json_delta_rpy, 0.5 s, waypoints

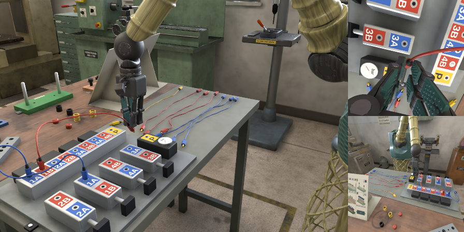R 595 -582 138, 3 1 -100, 26 -96 0, 14. Camera 1036 171 548, -57 -71 -42, -77 63 -1

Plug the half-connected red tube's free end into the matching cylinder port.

{"arm": {"position": {"x": 106.5, "y": 117.2, "z": -16.7}, "rotation": {"roll": 8.1, "pitch": -26.8, "yaw": 1.1}, "grip": 0.00}}
